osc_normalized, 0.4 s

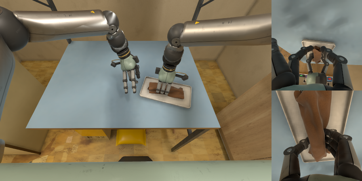R 527 -156 25, -3 0 -100, -95 30 3, 30, tips 0 -24 144, 23 24 146, 0 24 146, -23 24 146. L 558 -12 69, -17 -38 -91, 95 -29 -6, 19, tips 0 19 145, 23 -103 129, 0 -17 147, -23 -102 129. Base. Camera 128 -1 575, 57 -1 -82, -1 -100 0

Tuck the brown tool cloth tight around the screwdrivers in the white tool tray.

[-0.004, 0.001, 0.034, 0.000, 0.000, 0.000, 0.60, 0.000, 0.000, 0.000, 0.000, 0.000, 0.000, 0.000, 0.000, 0.000, 0.000, 0.000, 0.000, 0.000, 0.000, 0.000, 0.000, 0.000, 0.000, 0.70, 0.000, 0.000, 0.000, 0.000, 0.000, 0.000, 0.000, 0.000, 0.000, 0.000, 0.000, 0.000, 0.000, 0.000, 0.000]
